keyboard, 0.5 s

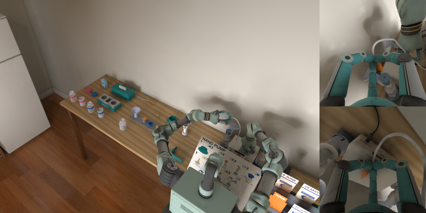R 600 1338 1049, 4 100 6, -85 0 53, 2, tips 0 -9 132, 9 5 132, -7 5 130. L 497 1168 1189, 99 9 -5, -3 -13 -99, 0, tips 0 13 132, 6 -2 134, -4 -3 134. Base. Camera 1468, 1 67 75, 100 -1 0

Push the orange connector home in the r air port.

R> a60 f37 s43 i2 j2 x2 thumb 0 -5 6 index 6 4 10 middle -7 4 9 L> d9 f31 w4 z6
